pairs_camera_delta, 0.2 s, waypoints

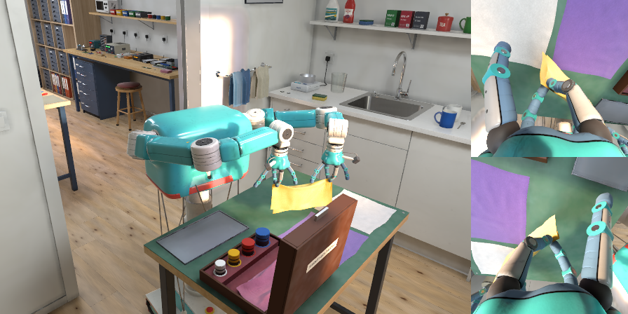R 156 102 1441, -3 91 41, -23 -41 88, 0, tips 0 -3 123, 84 0 118, 0 11 122, -75 0 122. L 370 87 1489, -3 91 41, 23 41 -88, 0, tips 0 2 122, 75 0 122, 0 -11 122, -75 0 122. Base. Camera 847, 2 -91 -41

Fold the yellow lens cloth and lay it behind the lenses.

R: position x=-3 y=-3 z=-12 rotation rx=-0.6 ry=-1.6 rz=-0.8 thumb thumb_x=+0 thumb_y=+8 thumb_z=-4 index index_x=+1 index_y=+0 index_z=+0 middle middle_x=+0 middle_y=-10 middle_z=-5 ring ring_x=-1 ring_y=+0 ring_z=+0 | L: position x=-5 y=-6 z=-6 rotation rx=-0.6 ry=-1.6 rz=-0.8 thumb thumb_x=+0 thumb_y=-7 thumb_z=-4 index index_x=+0 index_y=+0 index_z=+0 middle middle_x=+0 middle_y=+9 middle_z=-5 ring ring_x=-1 ring_y=+0 ring_z=+0 | base forward=+0 left=+0 turn_left=+0.0
